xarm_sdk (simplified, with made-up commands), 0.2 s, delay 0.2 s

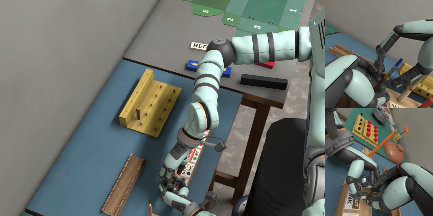R 435 188 944, 1 0 -100, 61 79 0, 18, tips 13 24 105, 18 55 105, 3 55 105. L 441 182 915, 24 -94 -23, -97 -25 2, 0, tips 15 -29 90, 16 -47 91, 6 -38 54. Base. Camera 319 777 1999, 15 -60 -78, -97 -24 0
right.set_servo_cartesian([434.7, 188.0, 943.6, 179.8, 0.2, 142.4])
right.set_gripper_position(194)
right.move_thumb(12.8, 23.9, 104.6)
right.move_index(17.7, 54.5, 105.1)
right.move_middle(3.5, 55.1, 104.9)
left.set_servo_cartesian([441.0, 182.3, 915.3, 175.3, -76.5, -71.1])
left.set_gripper_position(4)
left.move_thumb(15.2, -29.1, 90.5)
left.move_index(15.8, -46.6, 91.5)
left.move_middle(5.6, -37.6, 54.2)
base.move(0.0, 0.0, 0.0)

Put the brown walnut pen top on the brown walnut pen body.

right.set_servo_cartesian([436.7, 188.0, 979.9, 179.8, 0.2, 142.4])
right.set_gripper_position(200)
right.move_thumb(12.9, 22.7, 104.8)
right.move_index(17.7, 54.9, 105.1)
right.move_middle(3.8, 55.1, 104.9)
left.set_servo_cartesian([441.0, 182.4, 915.4, 175.3, -76.5, -71.1])
left.set_gripper_position(0)
left.move_thumb(15.2, -32.1, 88.5)
left.move_index(16.3, -43.0, 89.8)
left.move_middle(5.6, -37.7, 54.3)
